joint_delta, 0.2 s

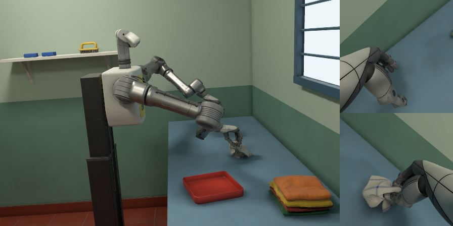R joints 68 29 -101 106 4 -70 108, 619 55 878, 29 8 -95, 92 24 30, 0, tips 18 45 133, 25 60 135, 7 60 135, -12 56 131. L joints 51 95 -81 127 34 -40 75, 551 416 963, 0 0 -100, -100 4 0, 73, tips 11 -6 134, 25 -95 136, 7 -95 135, -11 -96 131. Torso joints 767. Base. Camera 312 -1725 1482, -2 98 -22, 100 1 -7

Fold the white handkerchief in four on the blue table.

R486491498515506472500500t500505498i499496499m500498499r500500500 L500500500500500500500501t500500500i500500500m500500500r500500500 B500500500
